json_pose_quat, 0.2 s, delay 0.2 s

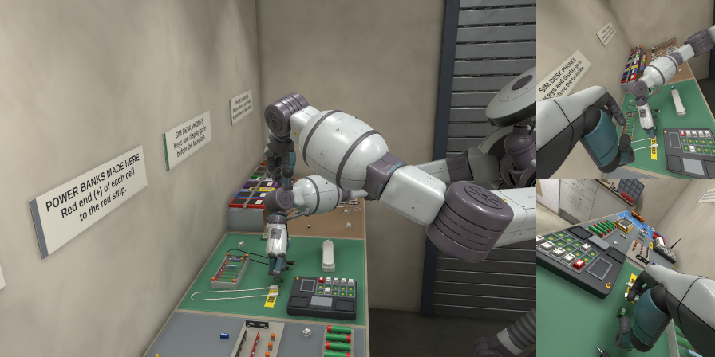R 843 98 22, 0 0 -100, 4 100 0, 21, tips 24 29 133, 25 87 135, 8 55 93. L 799 247 383, 0 0 -100, -50 87 0, 10, tips 24 -37 133, 26 -80 136, 9 -55 93. Base. Camera 599 1330 773, 20 -93 -31, -98 -20 -4
{"right": {"position": [0.843, 0.098, 0.022], "rotation": [0.002, -0.021, -1.000, 0.002], "gripper": 0.021, "thumb": [0.024, 0.029, 0.133], "index": [0.025, 0.087, 0.135], "middle": [0.008, 0.055, 0.093]}, "left": {"position": [0.799, 0.247, 0.383], "rotation": [0.000, -0.258, 0.966, 0.000], "gripper": 0.010, "thumb": [0.024, -0.037, 0.133], "index": [0.026, -0.080, 0.136], "middle": [0.009, -0.055, 0.093]}, "base": [0.000, 0.000, 0.000]}

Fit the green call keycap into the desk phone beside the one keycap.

{"right": {"position": [0.843, 0.099, 0.012], "rotation": [0.002, -0.021, -1.000, 0.003], "gripper": 0.022, "thumb": [0.024, 0.028, 0.133], "middle": [0.008, 0.054, 0.093]}, "left": {"position": [0.799, 0.248, 0.383], "index": [0.026, -0.080, 0.135], "middle": [0.009, -0.054, 0.092]}}
